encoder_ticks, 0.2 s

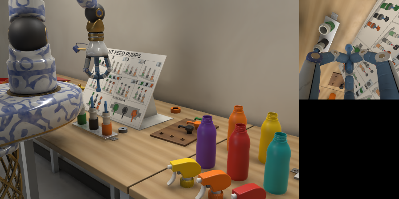R joints -57 19 -45 135 24 34 -5, 362 86 173, 0 0 -100, 100 -4 0, 4, tips 0 -10 132, 9 5 132, -8 5 132. Torso joints 585. Base. Camera -366 -952 435, 67 69 -27, 72 -70 -1
1399,2262,1534,3585,2322,2433,1996,4,0,-10,132,9,5,132,-8,5,132,585,0,0,2048

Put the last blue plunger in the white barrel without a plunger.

1394,2256,1532,3591,2318,2430,2000,1,0,3,121,-11,-6,114,10,-6,114,585,-17,0,2048
